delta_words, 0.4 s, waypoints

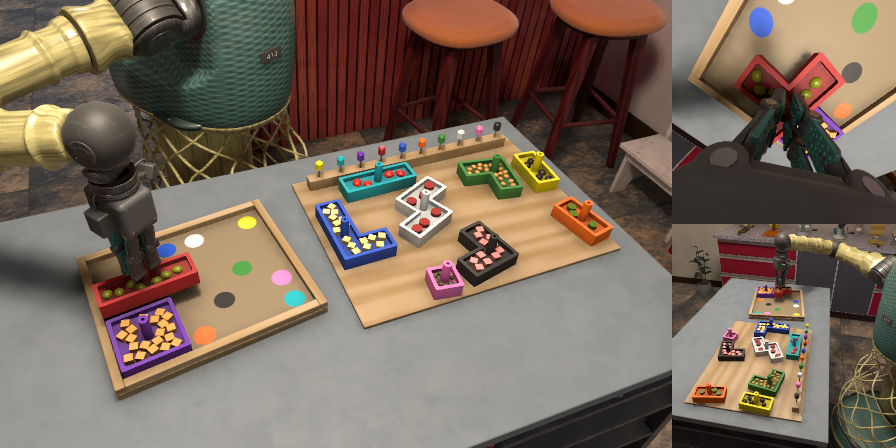R -294 643 590, -1 100 -1, 82 0 -57, 10. Base. Camera 748, 1 69 73, 100 -2 0

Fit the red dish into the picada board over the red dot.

R down 4 away 2 tipaway 1 close 4 B500500500
